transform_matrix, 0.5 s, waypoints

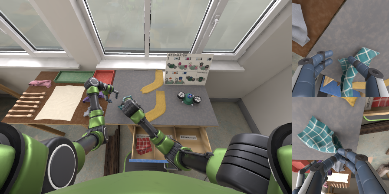R 449 157 884, 11 33 -94, -99 1 -11, 0, tips 0 -4 146, 12 2 147, -12 2 147. L 570 281 840, -11 -13 -99, 58 -81 5, 36, tips 0 27 145, 12 -26 147, -12 -27 147. Base. Head 0 57. Camera 103 2 1601, 54 0 -84, 0 -100 0
right matrix: 0.029 -0.994 0.107 0.449 -0.945 0.008 0.328 0.157 -0.327 -0.111 -0.939 0.884; gripper: 0.000; thumb: 0.000 -0.004 0.146; index: 0.012 0.002 0.147; middle: -0.012 0.002 0.147
left matrix: 0.808 0.580 -0.105 0.570 0.568 -0.813 -0.130 0.281 -0.161 0.045 -0.986 0.840; gripper: 0.036; thumb: 0.000 0.027 0.145; index: 0.012 -0.026 0.147; middle: -0.012 -0.027 0.147
base: 0.000 0.000 0.000
head: 0.002 0.999

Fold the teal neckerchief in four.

right matrix: 0.029 -0.994 0.107 0.446 -0.945 0.007 0.328 0.155 -0.327 -0.110 -0.939 0.882; thumb: 0.000 0.023 0.129; index: 0.012 -0.020 0.135; middle: -0.012 -0.020 0.134
left matrix: 0.881 0.466 -0.084 0.558 0.461 -0.884 -0.075 0.272 -0.109 0.027 -0.994 0.833; thumb: 0.000 0.028 0.146
